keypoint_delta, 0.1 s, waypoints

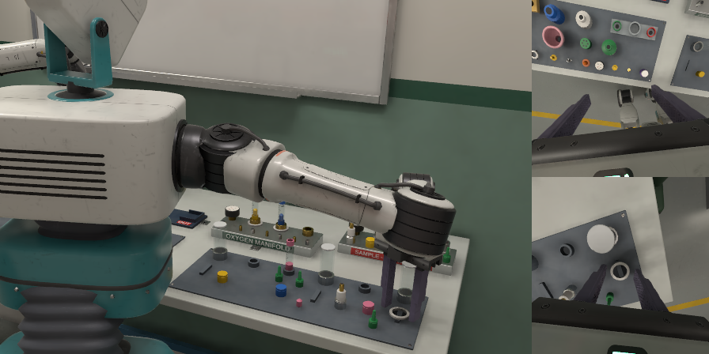R 294 646 1026, 0 100 0, 67 0 -75, 58. L -405 428 1228, 0 100 0, 100 0 -9, 128. Base. Camera 1435, 1 34 94, 100 -3 0

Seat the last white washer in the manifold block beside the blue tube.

R499505500500500501500500501 L500500500 B500500500
